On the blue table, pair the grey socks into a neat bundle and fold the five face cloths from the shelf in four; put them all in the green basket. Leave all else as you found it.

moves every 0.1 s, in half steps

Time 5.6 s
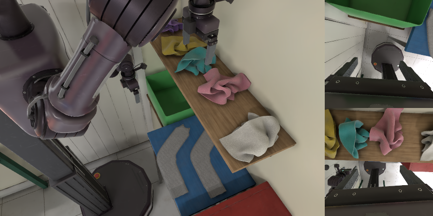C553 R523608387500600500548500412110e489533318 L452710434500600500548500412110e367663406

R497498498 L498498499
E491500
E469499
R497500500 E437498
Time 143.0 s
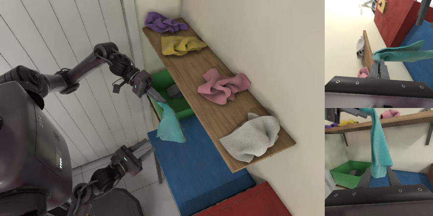C553 R480688350575508565565499424040e416683231 L495651371573537442471593523003e383666418

R507498526500520500500
R510498519500516500500
R508498512500512500500
R505498504
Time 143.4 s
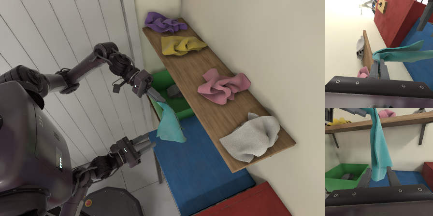C553 R481688355583509555555499417040e410686243 L495651371573537442471593523003e384666418

hold
hold
hold
hold
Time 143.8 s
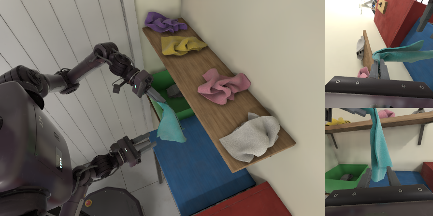C553 R482688355583509555555499416040e410686244 L495651371573537442471593523003e384666418

hold
hold
R500498496
hold
hold
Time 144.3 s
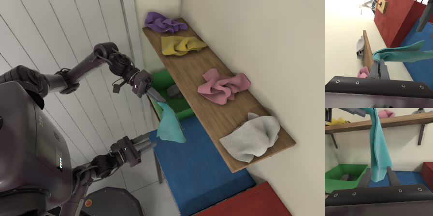C553 R482688355583509555555499416040e410686244 L495651371573537442471593523003e383666418

R499500497
hold
hold
hold
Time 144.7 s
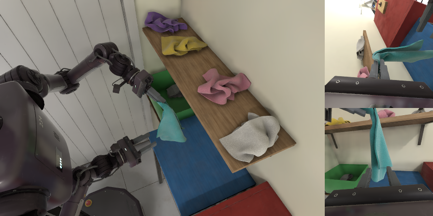C553 R482688355583509555555499416040e410686244 L495651371573537442471593523003e383666418

hold
R504498500502500501486
R509500504
R515500510
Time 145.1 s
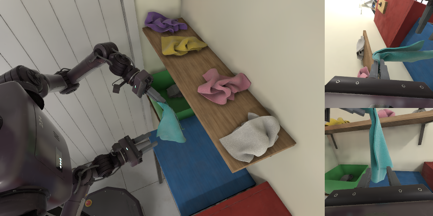C553 R483688356583508555555500417039e411687244 L495651371573537442471593523003e383666418

R521500513
R523502513
R523502513
R519500512
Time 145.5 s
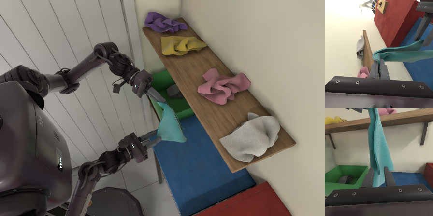C553 R489689360583508555555500416026e413688248 L495651371573537442471593523003e383666418

R515500510
R512500507
R507500503
R504498501
